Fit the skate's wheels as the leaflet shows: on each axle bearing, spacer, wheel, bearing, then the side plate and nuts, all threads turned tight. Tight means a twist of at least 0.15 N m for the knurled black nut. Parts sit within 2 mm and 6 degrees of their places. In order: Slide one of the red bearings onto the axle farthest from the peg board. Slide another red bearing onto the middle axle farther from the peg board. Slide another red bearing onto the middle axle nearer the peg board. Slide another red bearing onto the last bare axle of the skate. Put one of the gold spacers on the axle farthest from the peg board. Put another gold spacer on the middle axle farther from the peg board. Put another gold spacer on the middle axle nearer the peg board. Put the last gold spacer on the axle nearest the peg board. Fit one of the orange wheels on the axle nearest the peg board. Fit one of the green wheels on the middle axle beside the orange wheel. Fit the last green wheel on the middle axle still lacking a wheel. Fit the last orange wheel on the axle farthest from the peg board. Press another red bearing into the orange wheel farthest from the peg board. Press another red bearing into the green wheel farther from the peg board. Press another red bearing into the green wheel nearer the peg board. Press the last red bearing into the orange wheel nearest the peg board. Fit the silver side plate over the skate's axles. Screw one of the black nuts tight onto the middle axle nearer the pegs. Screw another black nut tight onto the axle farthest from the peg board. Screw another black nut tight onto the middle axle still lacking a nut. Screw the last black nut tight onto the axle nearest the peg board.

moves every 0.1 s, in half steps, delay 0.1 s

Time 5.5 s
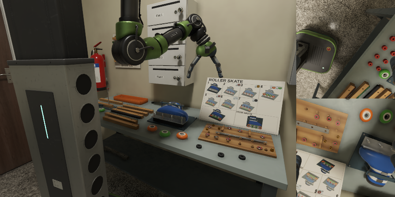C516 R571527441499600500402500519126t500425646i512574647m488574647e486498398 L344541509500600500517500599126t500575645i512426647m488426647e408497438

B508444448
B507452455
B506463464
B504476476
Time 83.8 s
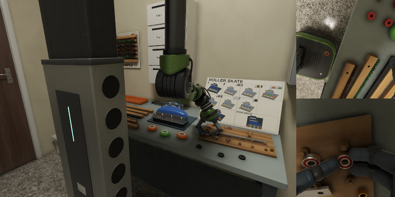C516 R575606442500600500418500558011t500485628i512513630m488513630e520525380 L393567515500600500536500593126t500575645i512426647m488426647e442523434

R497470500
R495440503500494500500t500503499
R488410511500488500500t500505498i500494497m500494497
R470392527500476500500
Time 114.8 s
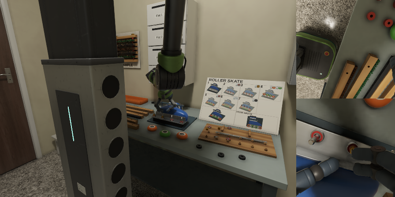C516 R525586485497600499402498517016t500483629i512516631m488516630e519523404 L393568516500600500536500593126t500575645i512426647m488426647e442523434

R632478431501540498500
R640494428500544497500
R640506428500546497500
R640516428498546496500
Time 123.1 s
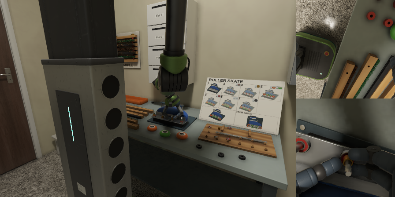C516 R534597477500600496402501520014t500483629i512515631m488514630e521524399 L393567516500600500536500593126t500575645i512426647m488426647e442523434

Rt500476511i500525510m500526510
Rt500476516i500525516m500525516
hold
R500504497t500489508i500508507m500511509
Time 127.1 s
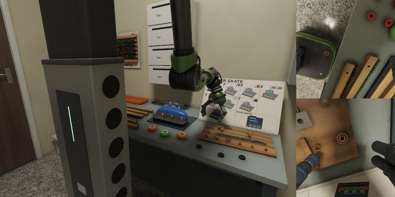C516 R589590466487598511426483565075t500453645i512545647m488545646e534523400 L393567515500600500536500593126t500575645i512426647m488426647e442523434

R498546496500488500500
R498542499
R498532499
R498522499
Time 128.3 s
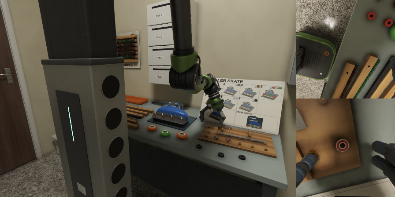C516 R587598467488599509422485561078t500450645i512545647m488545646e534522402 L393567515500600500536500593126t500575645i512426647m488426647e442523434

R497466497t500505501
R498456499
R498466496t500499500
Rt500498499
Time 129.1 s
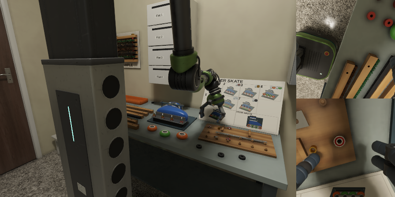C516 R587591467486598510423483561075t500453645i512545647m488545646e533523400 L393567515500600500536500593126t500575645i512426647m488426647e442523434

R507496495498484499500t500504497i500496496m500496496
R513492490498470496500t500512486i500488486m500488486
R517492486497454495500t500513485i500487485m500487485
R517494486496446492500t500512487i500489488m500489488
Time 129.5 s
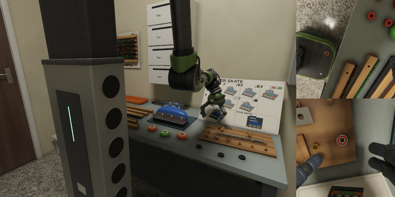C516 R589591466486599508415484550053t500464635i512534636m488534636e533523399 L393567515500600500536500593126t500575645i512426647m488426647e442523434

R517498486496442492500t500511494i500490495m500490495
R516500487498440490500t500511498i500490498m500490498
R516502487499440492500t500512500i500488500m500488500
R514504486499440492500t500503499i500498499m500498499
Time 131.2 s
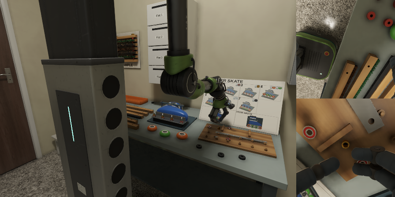C516 R596596460500600500412500453015t500484630i512516631m488516631e525525388 L394567515500600500536500593126t500575645i512426647m488426647e442523434

R505528491500492500500
R506540490500492500500
R506542492498492499500
R504536495
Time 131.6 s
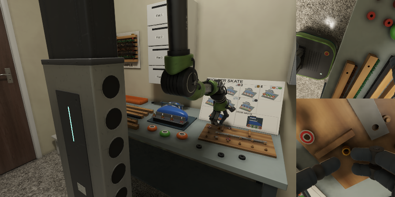C516 R597601459500600500414500450013t500485630i512515631m488515631e526525388 L394567515500600500536500593126t500575645i512426647m488426647e442523434

R500528497
R498520496
R498516496t500499500
Rt500498501
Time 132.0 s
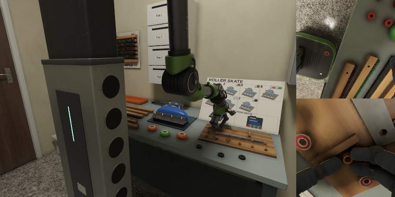C516 R597605459500600499414500449011t500486628i512515631m488515631e527525389 L393567515500600500536500593126t500575645i512426647m488426647e442523434

hold
Rt500497502
Rt500496502
Rt500496503
R501500496t500495503
R501482496
R501462496t500495503
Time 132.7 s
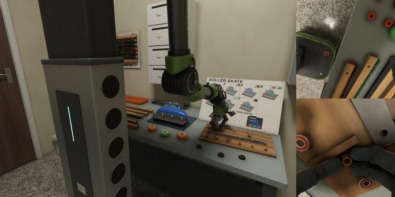C516 R597605459501600499414500449012t500486628i512515631m488515631e527525389 L393568515500600500536500593126t500575645i512426647m488426647e442523434

R501444498t500496503
R498440499t500499500
R498456499t500502499
hold
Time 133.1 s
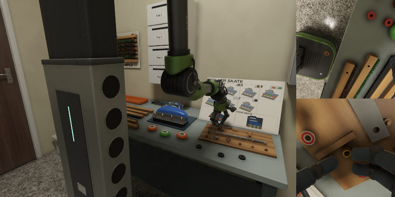C516 R598597459500600499414500449016t500482631i512515631m488515631e525525387 L394567515500600500536500593126t500575645i512426647m488426647e442523434

Rt500502499
hold
hold
R500514500502500501500
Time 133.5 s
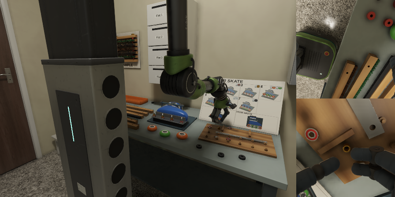C516 R598596459500600499414500449014t500484630i512515631m488514631e525525387 L394567515500600500536500593126t500575645i512426647m488426647e442523434

R500528500
R500542500
R500542500
R501536498
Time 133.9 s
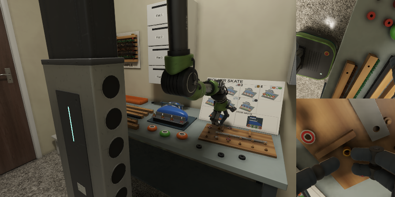C516 R598600459500600500414499449014t500484630i512515631m488514631e526525388 L393567515500600500536500593126t500575645i512426647m488426647e442523434

R501528498
R500520497
R497516497
R498512496
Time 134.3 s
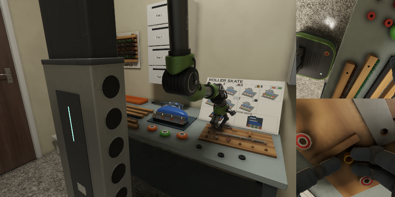C516 R598605459500600500414500449012t500486629i512515631m488514631e527525389 L393567515500600500536500593126t500575645i512426647m488426647e442523434

hold
hold
R501482496
R501460496t500497502
R503442497
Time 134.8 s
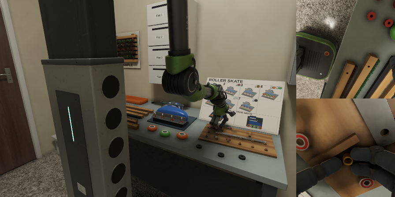C516 R598606459500600500414500448012t500486629i512515631m488514631e527525389 L393568516500600500536500593126t500575645i512426647m488426647e442523434

R500440497t500499500
R498456499
Rt500501499
Rt500501500
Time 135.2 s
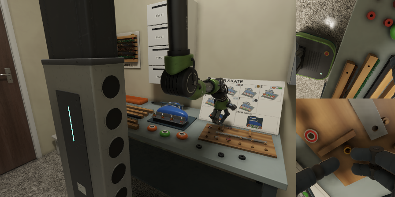C516 R598596459500600500414500449014t500484630i512515631m488514631e525525387 L394567515500600500536500593126t500575645i512426647m488426647e442523434

hold
hold
R498500496500534500500
R498498496500568500500
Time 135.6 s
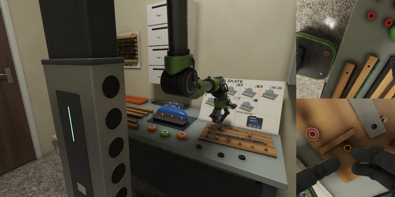C516 R598596459500600500414500449013t500484630i512515631m488514631e526525388 L394567515500600500536500593126t500575645i512426647m488426647e442523434

R497498497500594500500
R498498499498600499500
R498498499498602499500
R501498498500602497500
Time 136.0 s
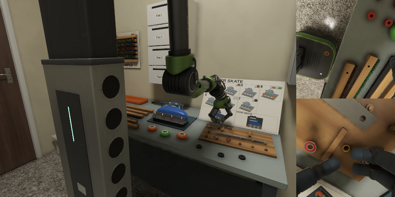C516 R597596459499600500400499491013t500485630i512515631m488514631e528524391 L393567515500600500536500593126t500575645i512426647m488426647e442523434

R500498497501602498500
R498498496500602500500
R498498499500602500500
R498498499497602500500
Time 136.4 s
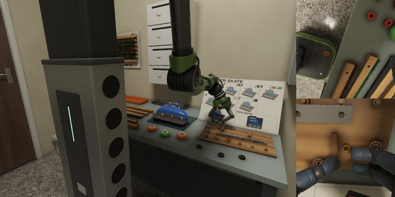C516 R597596458500600501417499555013t500485630i512515631m488514631e534523400 L393567515500600500536500593126t500575645i512426647m488426647e442523434

R498498499498602499500
R500498497500602500500
R498500496500600500500
R498500496499594502500
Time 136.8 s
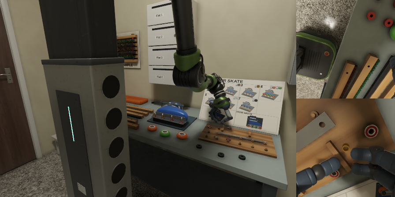C516 R597596459501600500456500590013t500485630i512515631m488514631e539521406 L394567516500600500536500593126t500575645i512426647m488426647e442523434

R500498497499568502500
R501498498
hold
hold
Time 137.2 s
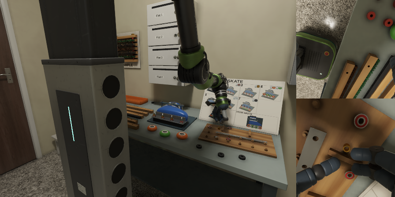C516 R597596458500600500499500600013t500485630i512515631m488514631e544518411 L394567515500600500536500593126t500575645i512426647m488426647e442523434

hold
R498514499
R498528499
R498540499
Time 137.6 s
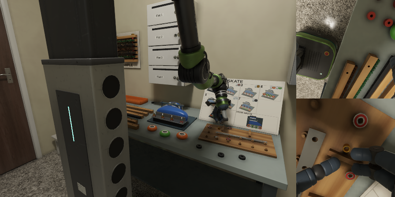C516 R597597458500600500499500600013t500485630i512515631m488514631e544518411 L393567515500600500536500593126t500575645i512426647m488426647e442523434

R498542499500498500500
R498536499
R498528499
R498520499
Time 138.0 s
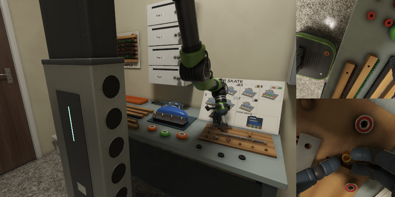C516 R597604458500600500498500600013t500485629i512515631m488514631e546517414 L394567515500600500536500593126t500575645i512426647m488426647e442523434

R498514499
R500510497
Rt500498501
hold
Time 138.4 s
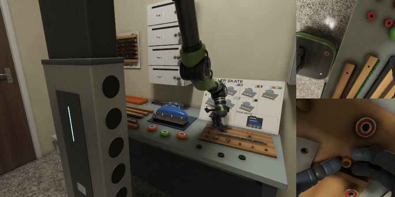C516 R597606458500600499498501600011t500487628i512515631m488514631e547516414 L393568515500600500536500593126t500575645i512426647m488426647e442523434

Rt500497502
Rt500496502
Rt500501502i500496500m500496500
Rt500503502i500495500m500495500
Rt500503501i500495500m500495500
Rt500504501i500495500m500495500
Rt500499501i500495500m500500499
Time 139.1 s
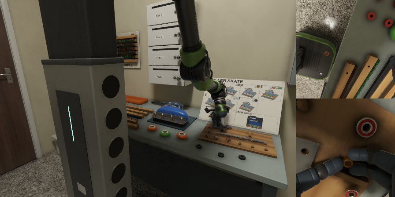C516 R597606458500600499498501600005t500489629i512511631m488511631e547516414 L393567515500600500536500593126t500575645i512426647m488426647e442523434

Ri500495500
Rt500501500i500500499m500498499
Rt500503499i500500499m500496499
Rm500495499
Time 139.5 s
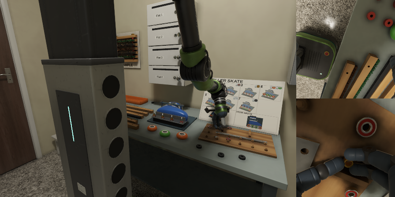C516 R597606458500600499498501600002t500490629i512507631m488511631e547516414 L393567516500600500536500593126t500575645i512426647m488426647e442523434

Rt500503498i500499499
Ri500498499
Rt500502499
hold
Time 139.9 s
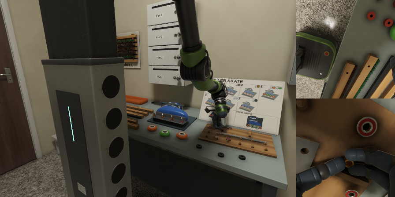C516 R597606458500600500498500600000t500491628i512508630m488510631e547516414 L393567515500600500536500593126t500575645i512426647m488426647e442523434

R501490498
R498476499501500498500
R496448499512494489500i500499500
R488420498520484480500i500501500m500497498
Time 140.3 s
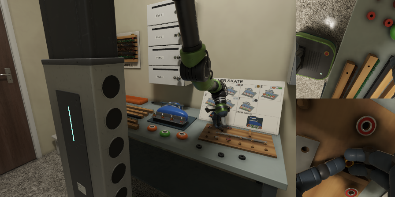C516 R597604458500600500498500600000t500491629i512507630m488510631e545518412 L394567516500600500536500593126t500575645i512426647m488426647e442523434

R466394500518456479500i500500499
R440380506510428482500
R412386514498408490500i500499499m500496498
R390404522491400495500
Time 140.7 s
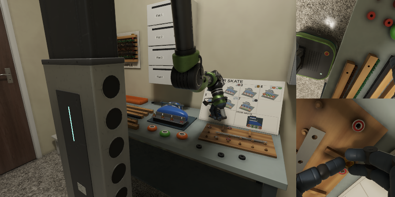C516 R591587459510599511471492595001t500491629i512508630m488510631e531523397 L393567515500600500536500593126t500575645i512426647m488426647e442523434

R376430526483398501500i500499500
R366452528479398506500
R360474528479398509500
R357492526484402507500
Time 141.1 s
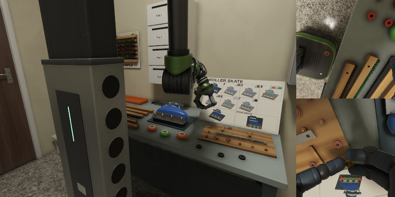C516 R570575464504600505422500563001t500491629i512508630m488510631e524525390 L393567516500600500536500593126t500575645i512426647m488426647e442523434

R370512523490420505500
R391524517495442503500
R430524511499468502500
R465516504
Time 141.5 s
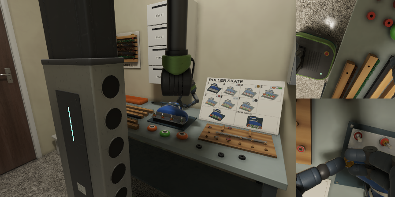C516 R549577468501600499403501523001t500491629i512508630m488510631e522525386 L393567515500600500536500593126t500575645i512426647m488426647e442523434

R490506502502496501500
R498500499t500501499m500497498
hold
R500500497502500501500
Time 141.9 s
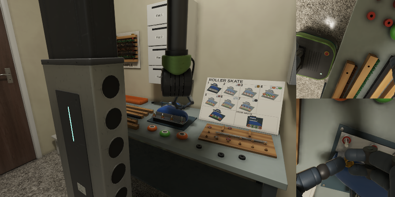C516 R546578468500600500402500519001t500491629i512508630m488510631e522525386 L393567516500600500536500593126t500575645i512426647m488426647e442523434

R500516497504500501500i500500501
R501534498509500502500
R503548497512500502500
R503552497513500500500
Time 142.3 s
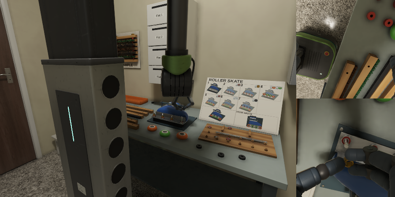C516 R546581468499600502402499519001t500491628i512508631m488510631e522525384 L393567516500600500536500593126t500575645i512426647m488426647e442523434

R501548496
R501540496
R500532497
R500530497
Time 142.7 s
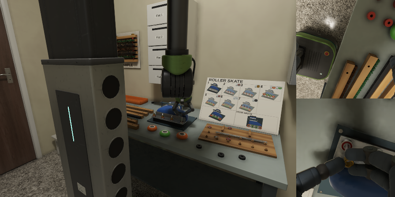C516 R547590468499600507402498519001t500491628i512508631m488510631e522525382 L393567515500600500536500593126t500575645i512426647m488426647e442523434

R498528499
R498526499
R500526500
R501524498
